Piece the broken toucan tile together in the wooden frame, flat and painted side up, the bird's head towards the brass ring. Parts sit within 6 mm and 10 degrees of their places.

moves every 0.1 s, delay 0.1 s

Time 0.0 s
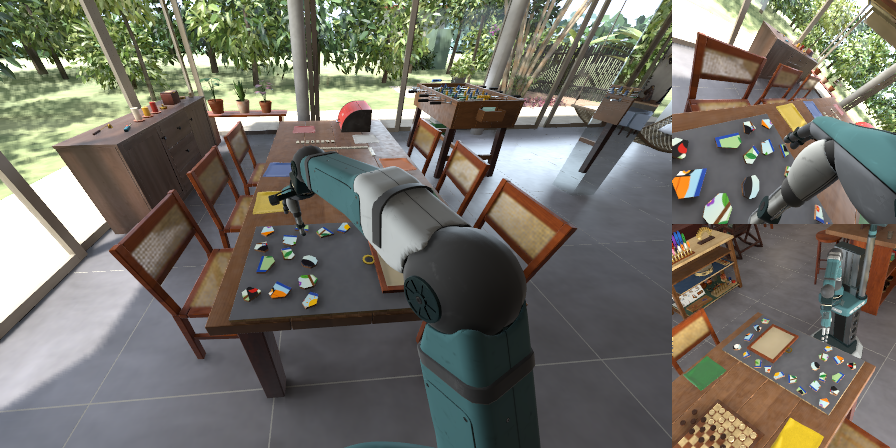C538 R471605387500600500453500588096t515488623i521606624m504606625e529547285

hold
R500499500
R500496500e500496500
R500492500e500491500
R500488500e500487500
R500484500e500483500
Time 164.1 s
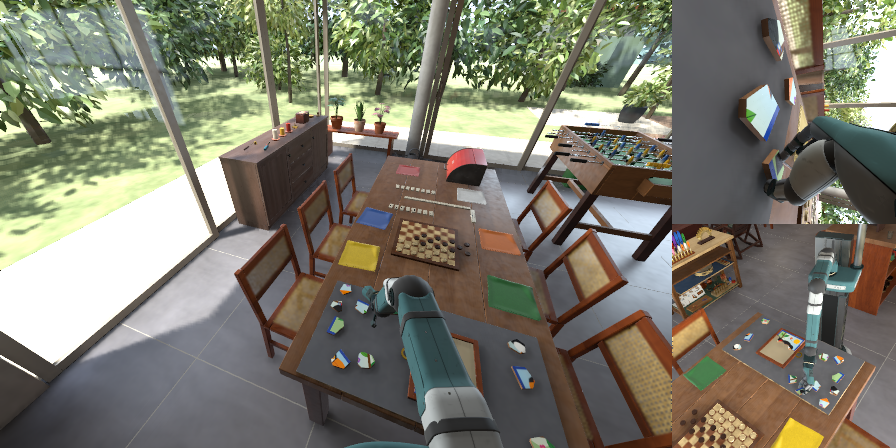C538 R546741424547577544433499574021t515522624i515571626m506545563e545623337

Rt500496500m500498507
Rm500498507
Rm500500506
Rm500501504
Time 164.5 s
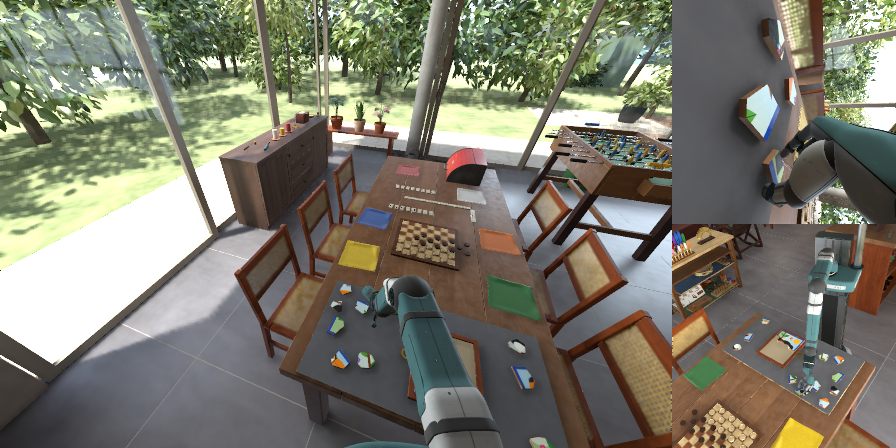C538 R546741424547576544433499574027t515517624i515576626m506542570e545623337

Rm500501503
R500499500
R500497500t500494500i500505500
R501489500500502502500t500491500i500509500
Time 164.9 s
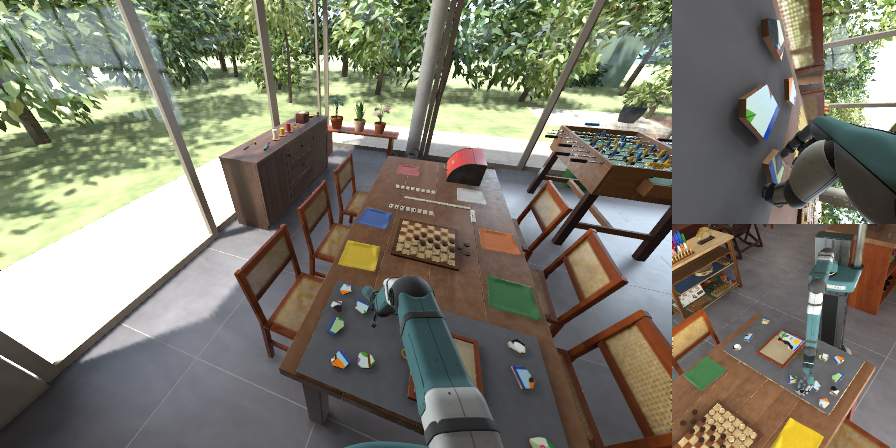C538 R546741424547576544433499574028t515517624i515577626m506544574e545623337

R501483500499505506500
R502485501499511513500
R504494500498518521500
R506498500498525529500
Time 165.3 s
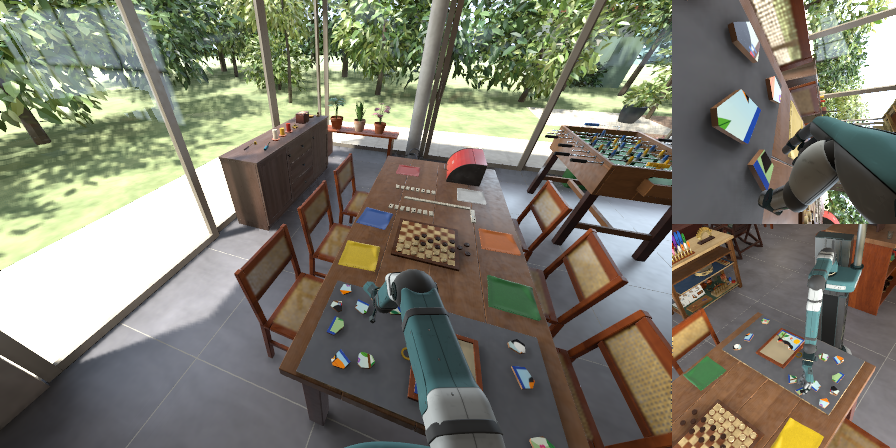C538 R547736423541583538443491582041t515509624i515585626m506544574e545618337

R507498500498529534500
R507498500498531536500
R508498499499532536500
R508496498499533536500
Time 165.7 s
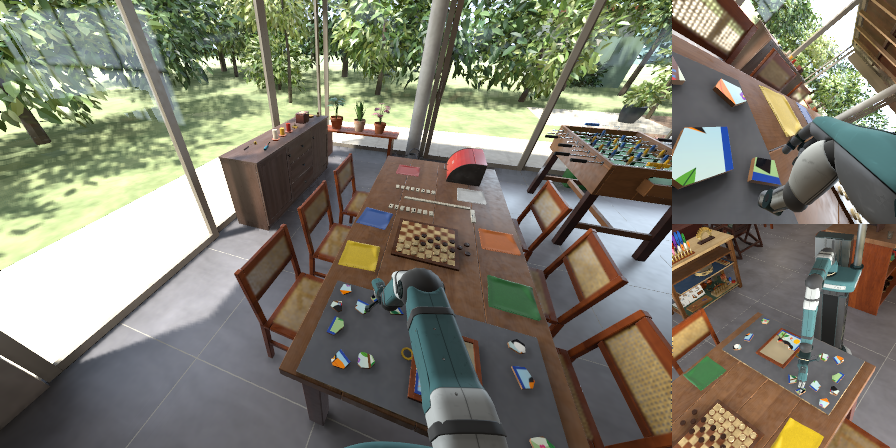C538 R548736423509597524491477597041t515508624i515585626m506544574e549616336

R508494497499532535500
R508494497500531534500
R506495497500528530500
R505496497500522524500
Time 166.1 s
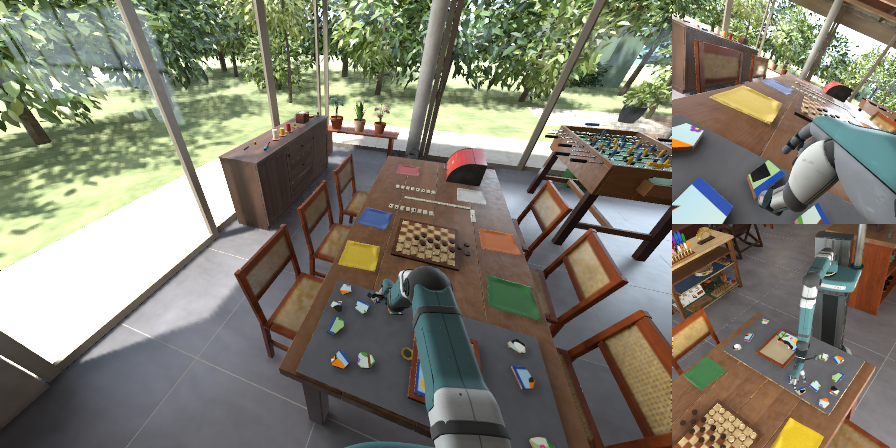C538 R550734422472592528545487589041t515508624i515585626m506544574e552615336

R504497498500516517500
R503499499500508509500
R501500500
R500500500500500500500
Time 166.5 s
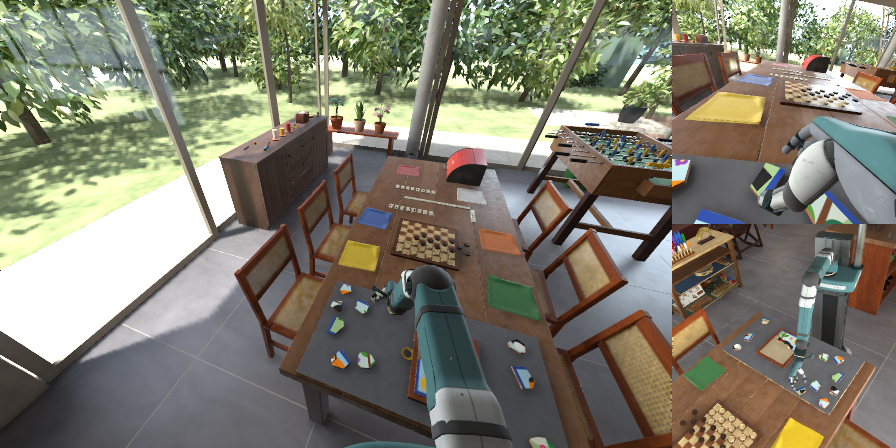C538 R550733421459585534563499578041t515508624i515585626m506544574e553613336

hold
R500501500501500500500t500499500
R496510503504503504500
R491519506506506508500
R493520504505504506500
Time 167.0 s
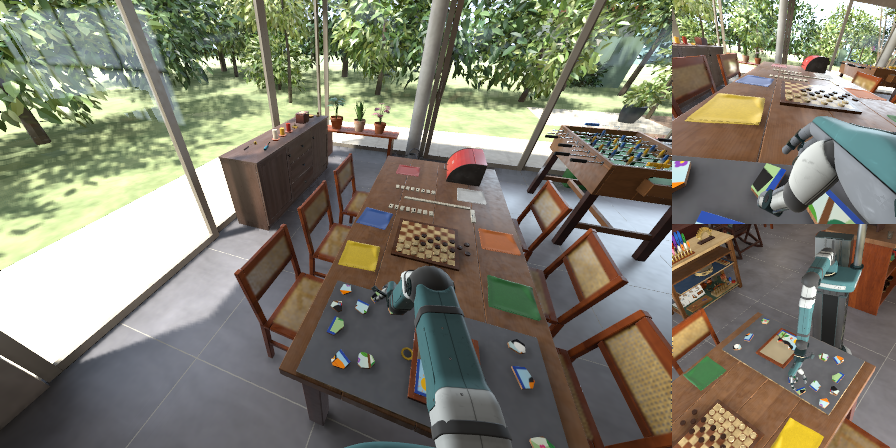C538 R550734422458583537564498577042t515508624i515585626m506544574e553616336

R498515501t500504500i500497500
R500510500
R500507500t500504500
R500504500t500504500i500496500
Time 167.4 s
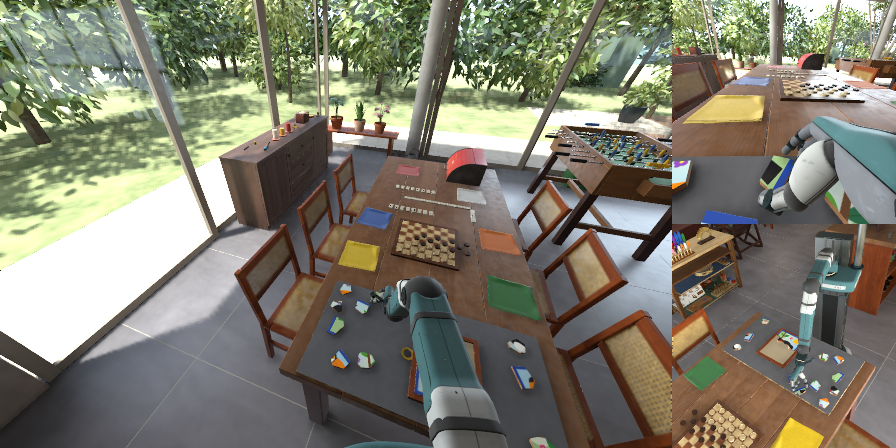C538 R548741423455579542567498575039t515510624i515583626m506544574e552624337

Rt500504500i500496500
Ri500495500
Rt500504500i501495500
Ri501499500
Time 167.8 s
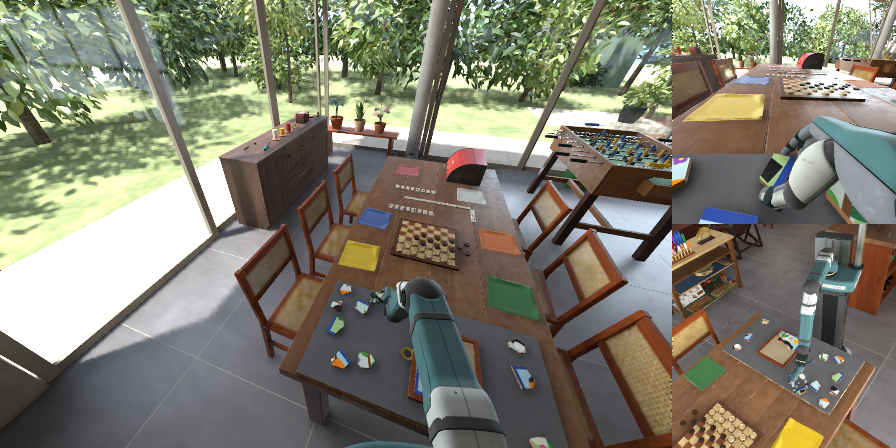C538 R548741423455579542567498575034t515513624i515579626m506544574e552625337

Ri501497500
Rt500507500i500493499m500500498
R500500500499499499500t500511499i500489498m500500497
R500500501495495494500m500500497
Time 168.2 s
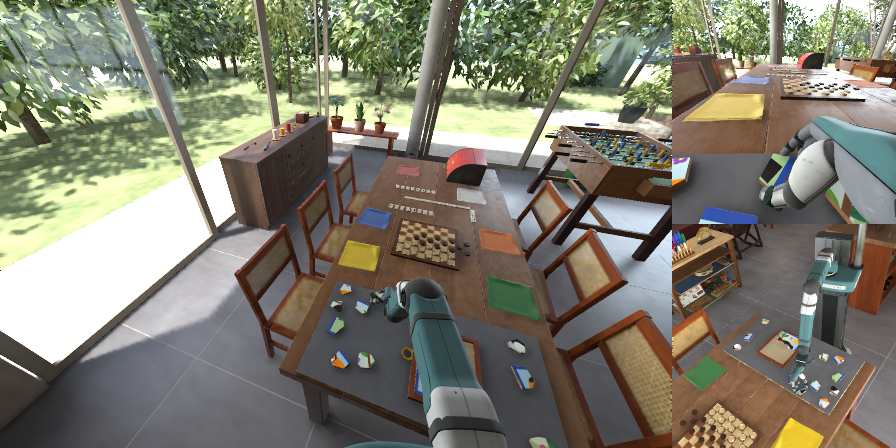C538 R548741423455579542567498575033t516513624i515578626m506544574e552625337

R499499503491489488500t500512499i501489499m500500497
R498498504488482482500m500500497
R498498504487476478500m500500497
R497499503488472476500m500500497
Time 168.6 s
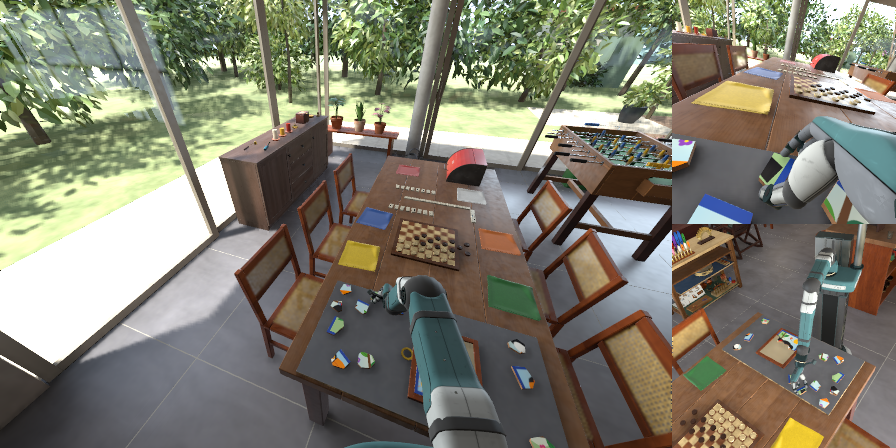C538 R547741424464589526554498584031t517514625i515577626m507544569e551622337

R496499502491471476500
R496499502495470477500t498511498m500500497
R496500501497470477500
R496500500500469477500m500500497
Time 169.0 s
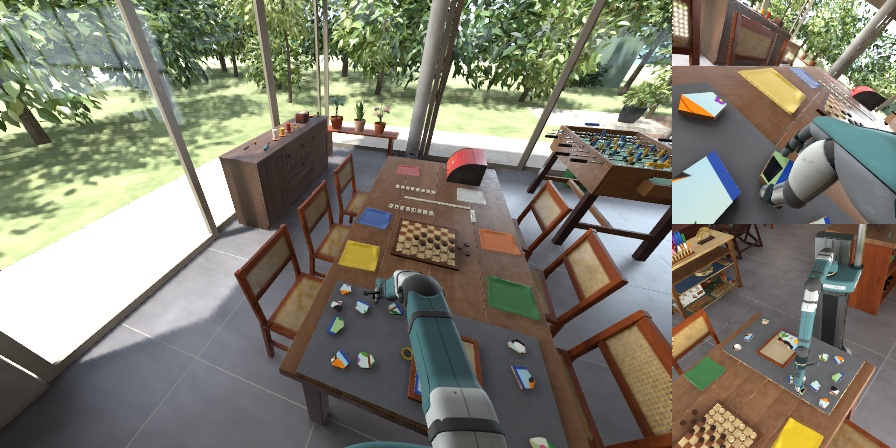C538 R547741424491600504515498599031t516515625i515577626m507544566e550622337

R495501499502470477500
R496501499503475481500
R497501498503481485500t500508500i501491499m500501499
R498501498503489491500t500502500i500497500m500501500
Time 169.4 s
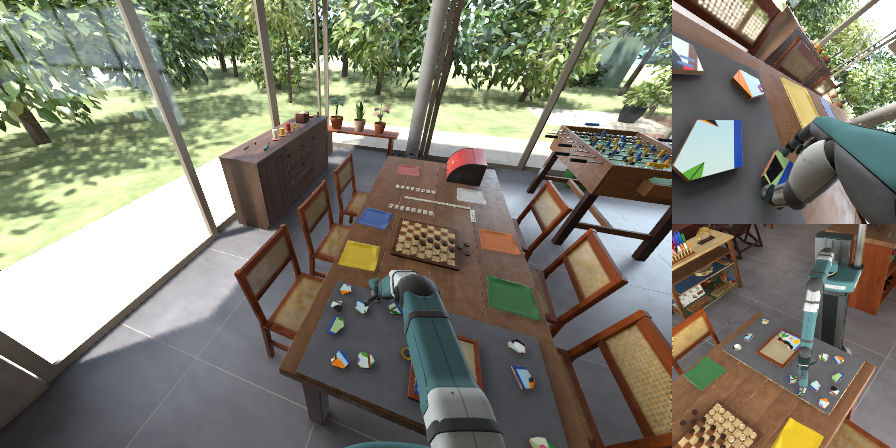C538 R547741424521597508473498596030t515515624i515577626m507544563e547622337

R499500499t500499500i500501500m500500501
R500500500t500497500i500503500
Rt500495500i500505500
Rt500492500i500508500m500499505
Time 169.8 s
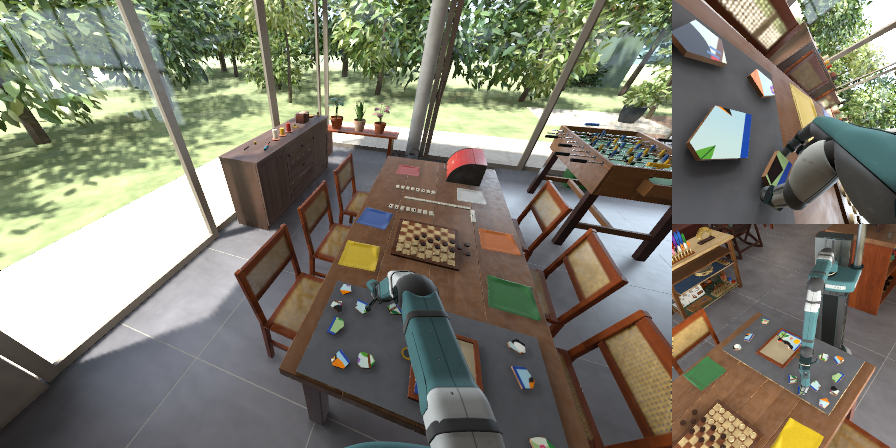C538 R547741424527595513463498593033t515514624i515579626m507544564e547621337

Rt500492500i500506500m500499507
Rt500496500i500502500m500499507
Rt500501500m500500505
R500499500m500501503
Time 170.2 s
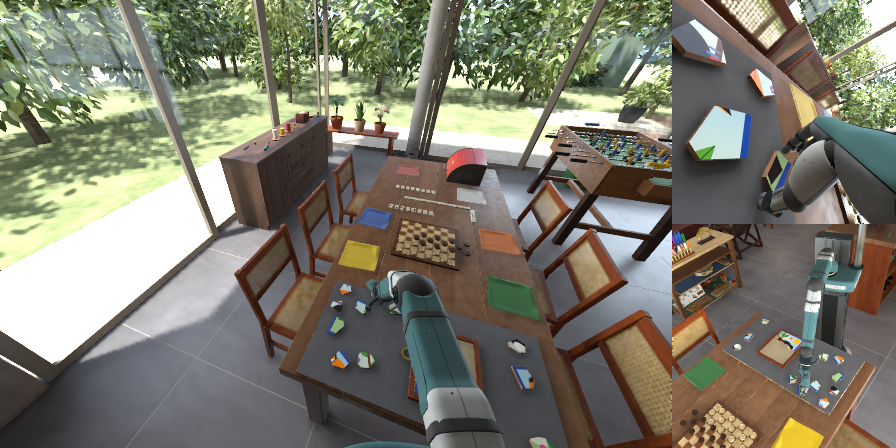C538 R547741424527595513463498593044t515506624i515586626m507543571e547622337

R500497500m500501502
R500489500499501501500
R499482500499504503500
R498479500498507506500
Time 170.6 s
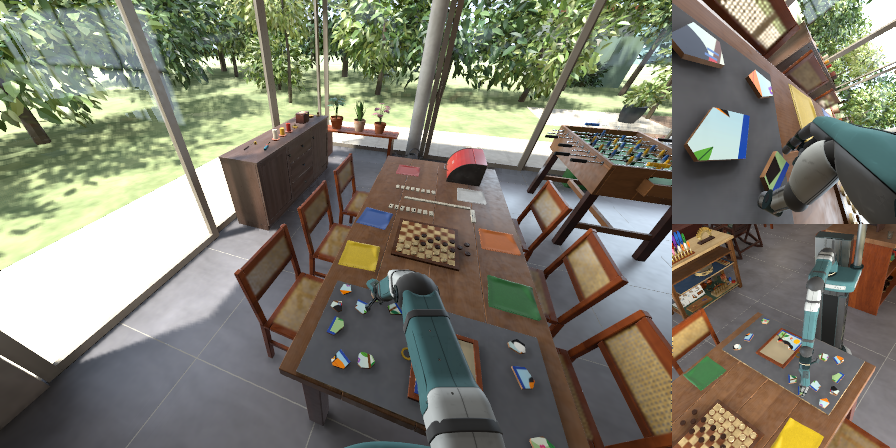C538 R546739423527596512464498593042t515508624i515585626m507544574e547620336

R498482500497509508500
R499489501498507505500
R500496500499503502500
hold
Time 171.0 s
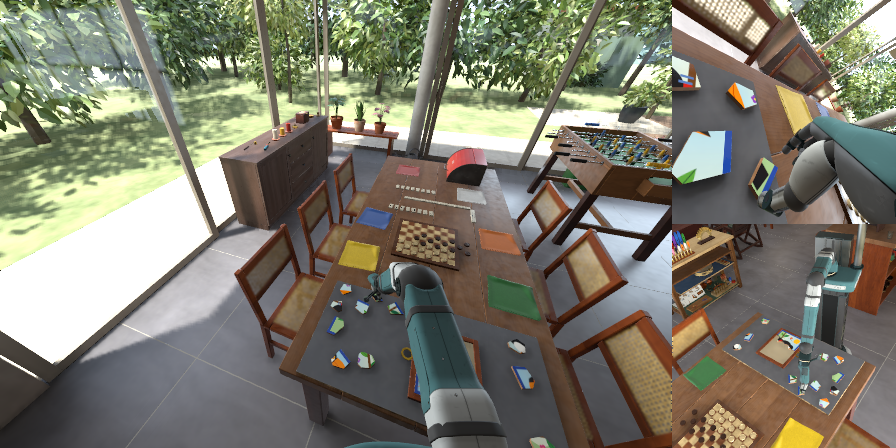C538 R545732424519598507474498596042t515508624i515585626m507544574e547613336

R500500500
R500502500
R503510501501498498500
R507517501501497497500
